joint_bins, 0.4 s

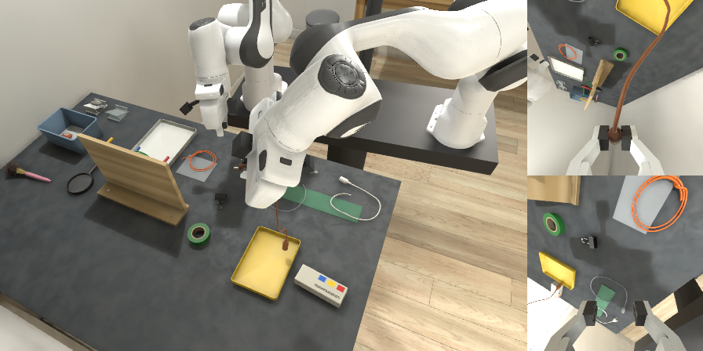R joints -1 -23 9 165 32 20 -127, 456 -324 169, 32 16 -93, -90 -24 -36, 40. L joints 6 49 47 57 -6 62 -33, 708 -132 342, 1 -58 -82, 94 29 -19, 13. Camera 1099 78 850, -58 -26 -77, -33 94 -7

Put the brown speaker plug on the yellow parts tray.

128 128 128 128 128 128 128 127 129 133 128 127 129 129 125 0
